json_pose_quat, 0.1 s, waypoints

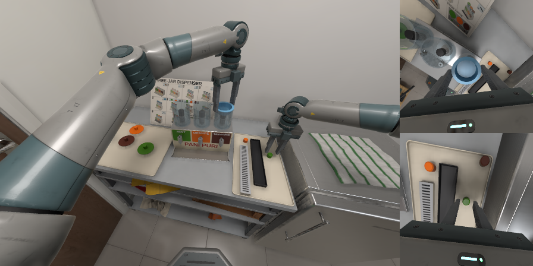R 599 -356 50, 0 0 -100, -16 -99 0, 41. L 672 -90 267, 0 0 -100, 59 -81 0, 89. Base. Head 2 42. Camera 140 1 582, 74 3 -67, 4 -100 0
{"right": {"position": [0.599, -0.356, 0.050], "rotation": [0.000, 0.997, -0.083, 0.000], "gripper": 0.041}, "left": {"position": [0.672, -0.090, 0.267], "rotation": [0.000, 0.950, 0.312, 0.000], "gripper": 0.089}, "base": [0.000, 0.000, 0.000], "head": [0.036, 0.734]}

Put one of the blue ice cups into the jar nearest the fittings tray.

{"right": {"position": [0.599, -0.355, 0.050]}, "left": {"position": [0.672, -0.090, 0.268], "rotation": [-0.001, 0.950, 0.312, -0.001], "gripper": 0.102}, "head": [0.031, 0.733]}
